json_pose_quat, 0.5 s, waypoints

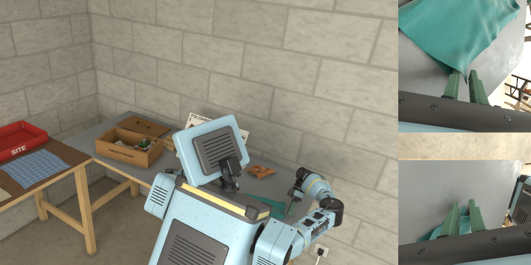R 516 -190 27, -59 4 -80, -78 -26 56, 17. L 424 56 24, -8 -63 -77, -47 -66 59, 17. Base. Camera -804 -409 1137, 75 45 -48, 54 -84 6
{"right": {"position": [0.516, -0.190, 0.027], "rotation": [0.175, 0.749, -0.585, -0.259], "gripper": 0.017}, "left": {"position": [0.424, 0.056, 0.024], "rotation": [0.335, 0.910, -0.242, 0.045], "gripper": 0.017}, "base": [0.000, 0.000, 0.000]}

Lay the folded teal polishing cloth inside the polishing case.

{"right": {"position": [0.518, -0.205, 0.050], "rotation": [0.152, 0.758, -0.588, -0.240], "gripper": 0.029}, "left": {"position": [0.414, 0.069, 0.046], "gripper": 0.029}}
